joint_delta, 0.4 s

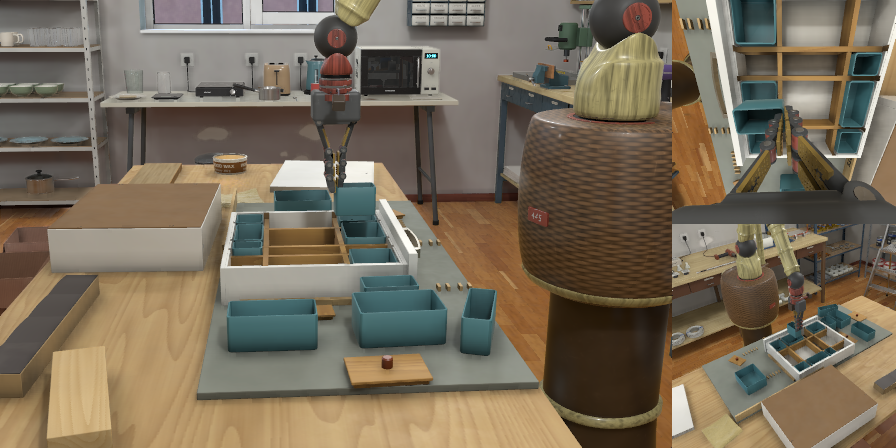R joints 20 21 38 89 -1 32 87, 552 -190 179, 0 -1 -100, 96 -28 0, 2. Torso joints 364. Base. Camera 1141 1201 509, -38 -89 -27, -92 39 0

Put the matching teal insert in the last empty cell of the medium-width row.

R422507512506514478587498 B500500500
